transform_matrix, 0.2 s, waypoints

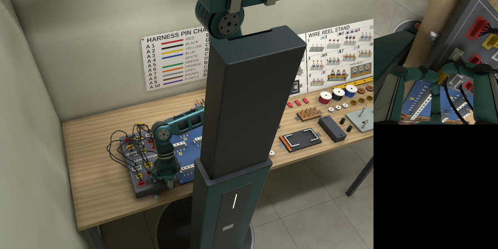R 31 184 827, 12 1 -99, 99 -4 12, 19, tips 0 -4 130, 21 12 140, -21 12 141. Base. Camera -630 386 1924, 61 -26 -75, -38 -93 2
matrix: 0.039 0.992 0.117 0.031 0.999 -0.041 0.012 0.184 0.017 0.116 -0.993 0.827; gripper: 0.019; thumb: 0.000 -0.004 0.130; index: 0.021 0.012 0.140; middle: -0.021 0.012 0.141
base: 0.000 0.000 0.000

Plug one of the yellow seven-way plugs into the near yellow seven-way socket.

matrix: 0.030 0.993 0.112 0.032 1.000 -0.029 -0.004 0.185 -0.001 0.112 -0.994 0.822; gripper: 0.021; thumb: 0.000 -0.023 0.136; index: 0.019 0.011 0.135; middle: -0.018 0.011 0.135
